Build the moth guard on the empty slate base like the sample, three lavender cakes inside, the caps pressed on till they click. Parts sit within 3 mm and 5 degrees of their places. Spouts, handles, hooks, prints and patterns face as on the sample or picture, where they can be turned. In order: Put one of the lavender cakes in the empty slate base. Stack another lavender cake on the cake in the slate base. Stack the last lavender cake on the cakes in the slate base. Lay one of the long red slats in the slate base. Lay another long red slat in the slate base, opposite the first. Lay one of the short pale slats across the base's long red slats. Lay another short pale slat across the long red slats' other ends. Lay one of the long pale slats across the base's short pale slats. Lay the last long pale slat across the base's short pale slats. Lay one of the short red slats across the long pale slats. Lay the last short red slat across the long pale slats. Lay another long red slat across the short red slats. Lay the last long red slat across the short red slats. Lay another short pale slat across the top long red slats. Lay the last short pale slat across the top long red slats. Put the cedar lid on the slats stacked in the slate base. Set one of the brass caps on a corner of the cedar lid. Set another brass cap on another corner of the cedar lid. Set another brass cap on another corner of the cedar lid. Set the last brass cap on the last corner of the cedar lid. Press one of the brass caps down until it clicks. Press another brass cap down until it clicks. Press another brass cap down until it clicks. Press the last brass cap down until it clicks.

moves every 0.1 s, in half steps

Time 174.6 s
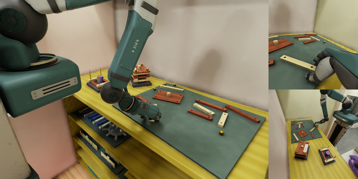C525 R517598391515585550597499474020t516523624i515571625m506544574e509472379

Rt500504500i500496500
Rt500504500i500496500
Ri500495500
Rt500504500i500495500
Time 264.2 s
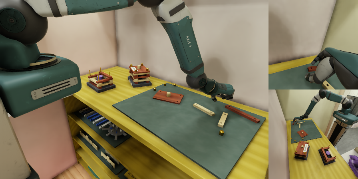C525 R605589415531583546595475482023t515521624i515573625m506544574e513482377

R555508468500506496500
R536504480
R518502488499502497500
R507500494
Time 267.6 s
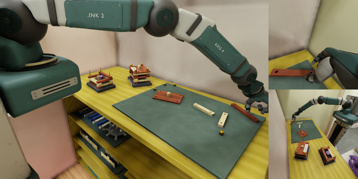C525 R628591392512593536596499471023t515521624i516573625m506544574e517500366

R497528503497496501500
R489534502500500500500
R479530498503504497500
R462518494510510495500
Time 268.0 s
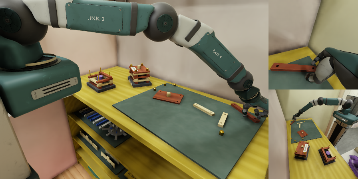C525 R625597392512592536596499471023t515521624i516573625m506544574e517502366

R447508492515514495500
R439504496517514496500
R440504500515514495500
R454502503512510496500i499498500
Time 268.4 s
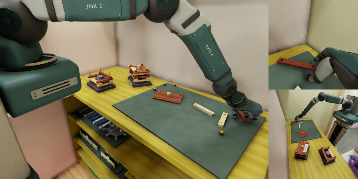C525 R614598391520587544592498461024t515521624i516574625m506544574e517490366

R470502505508506497500
R485502505
hold
Ri500497500
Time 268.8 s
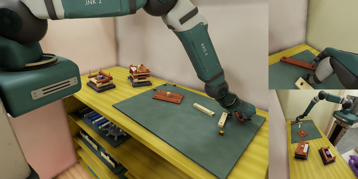C525 R610598392523585547591498459023t515520624i515574626m506544574e516487367

R499502502
Ri500499500
Ri500501500
hold
hold
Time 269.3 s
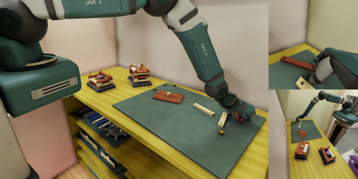C525 R610598392523585547591498459023t515520624i515573626m506543574e516487367

R494500498t500504501i500494500
R489500496
Rt500504500i500494500
Rt499506500i500493500
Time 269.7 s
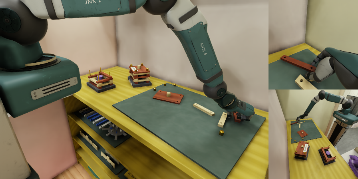C525 R609598391523585547591498459017t516524625i515568626m506543574e516486366

R500500500t499506500i500494500
Ri500493500
Rt500505500i501493500
Rt500506500i501493500
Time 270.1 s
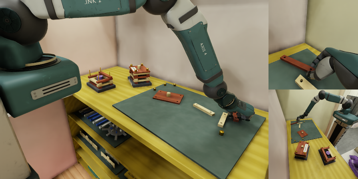C525 R609598391523585547591498459008t515529625i516561626m506544574e516486366

Rt501504499i501496499
Rt501508497i501493497m500500498
R500500500t501510496i501491496m500500497
Rt501510497
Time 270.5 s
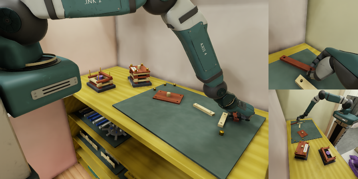C525 R609598391523585547591498459007t515530624i516560626m506544573e516486366

Rt501511497i502490497m500500497
Rt501510498m500500497
R500498500
R500486500i501490497m500500497
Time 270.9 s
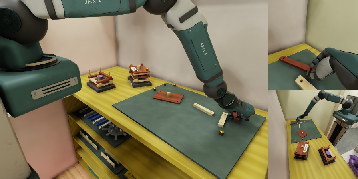C525 R609598391523585547591498459007t515531625i516560626m506544569e516486366

R500470500
R500452500m500500497
R500442500
R500450500m500500497
